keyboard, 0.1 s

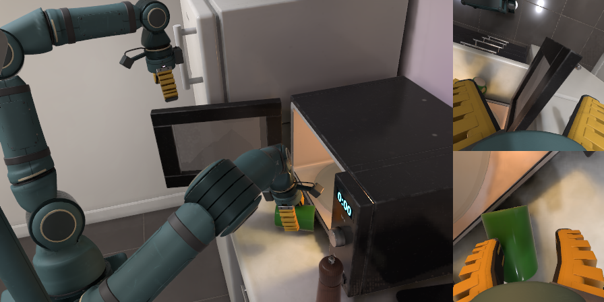R 113 728 770, 27 96 7, -30 15 -94, 59. L -197 427 945, 0 100 0, -34 0 94, 87. Camera 803, -5 55 83, 100 9 0

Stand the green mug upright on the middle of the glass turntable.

R> d1 s1 i2 j2 z26
